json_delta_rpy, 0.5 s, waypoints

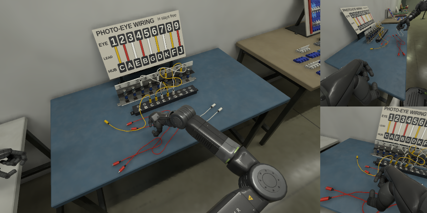R 500 -265 136, -8 46 -88, 99 15 -1, 13, tips 17 27 107, 18 67 108, 7 44 74, -10 40 66, -21 39 60. L 431 268 162, -27 -39 -88, -82 57 0, 8, tips 17 -30 106, 18 -64 108, 6 -43 74, -10 -40 66, -21 -40 59. Base. Camera 51 -247 785, 67 -10 -74, -21 -98 -6

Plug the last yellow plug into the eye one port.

{"right": {"position": {"x": 115.5, "y": 146.4, "z": -44.1}, "rotation": {"roll": -0.4, "pitch": -0.6, "yaw": -32.8}, "grip": 0.14, "thumb": {"thumb_x": 0.0, "thumb_y": -0.6, "thumb_z": 0.1}, "index": {"index_x": 0.0, "index_y": -0.1, "index_z": 0.8}, "middle": {"middle_x": 0.0, "middle_y": 0.1, "middle_z": -0.6}, "ring": {"ring_x": 0.0, "ring_y": 0.1, "ring_z": -0.2}, "little": {"little_x": -0.5, "little_y": 0.0, "little_z": 0.3}}, "left": {"position": {"x": 0.7, "y": 0.6, "z": -0.4}, "rotation": {"roll": -0.1, "pitch": 0.0, "yaw": 0.0}, "thumb": {"thumb_x": -0.5, "thumb_y": 0.6, "thumb_z": 0.6}, "index": {"index_x": 0.1, "index_y": -0.5, "index_z": 0.3}, "middle": {"middle_x": 0.0, "middle_y": 0.0, "middle_z": 0.1}, "ring": {"ring_x": -0.1, "ring_y": -0.8, "ring_z": -0.6}, "little": {"little_x": 0.3, "little_y": 0.0, "little_z": 0.0}}, "base": {"forward": 0.0, "left": 0.1, "turn_left": 0.0}}
